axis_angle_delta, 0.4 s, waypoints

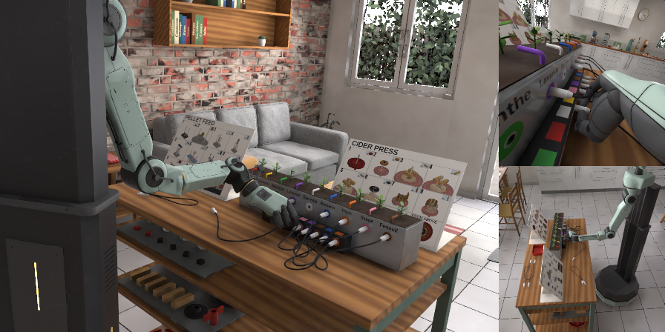R 457 -445 877, 19 -46 -87, -65 -72 24, 0, tips 20 42 128, 26 67 130, 8 54 76, -14 52 68. Base. Camera -909 -567 1468, 94 18 -28, 20 -98 5

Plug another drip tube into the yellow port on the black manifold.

position: -0.1 0.0 -0.1; rotation: 0.80 -0.38 0.45 0.2; gripper: 1.5; thumb: 0.2 -0.9 0.2; index: -0.2 1.4 0.0; middle: -0.1 0.0 1.1; ring: 0.0 -0.3 1.2
base: 0.0 0.0 0.0
